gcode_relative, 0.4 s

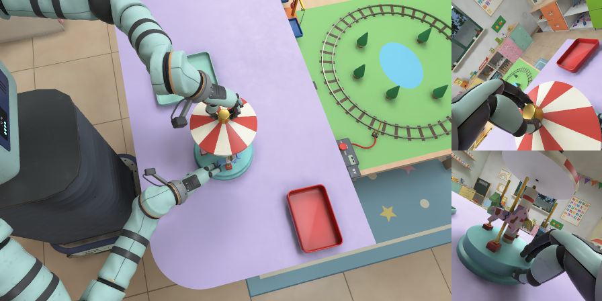R 500 -162 36, 41 40 -82, 89 1 45, 23, tips 13 22 105, 18 57 105, 4 57 105. L 560 -105 242, 0 1 -100, -100 9 0, 23, tips 13 -21 104, 18 -57 105, 3 -56 105. Base. Camera 473 -443 934, 9 34 -94, 97 -25 1

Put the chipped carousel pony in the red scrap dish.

T1 G91 G1 X1.2 Y-0.2 Z10.1 A0.0 B0.0 C0.0 S18.8
T2 G91 G1 X8.8 Y5.1 Z8.5 A0.0 B0.0 C0.0 S7.7
